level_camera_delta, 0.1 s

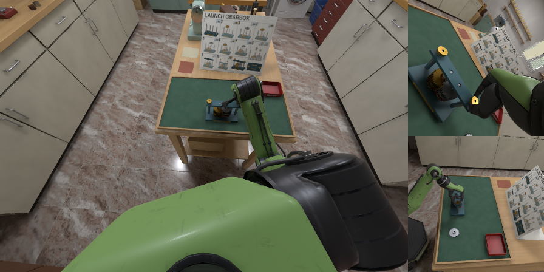R 168 509 440, 32 94 6, -18 0 98, 8, tips 16 31 123, 15 64 124, 7 44 67, -10 41 59. Base. Camera 639, 0 89 45, 100 0 0

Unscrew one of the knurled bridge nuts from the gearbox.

R499500500500458471492t500511497i502489497m500500499r500500499 B500500500
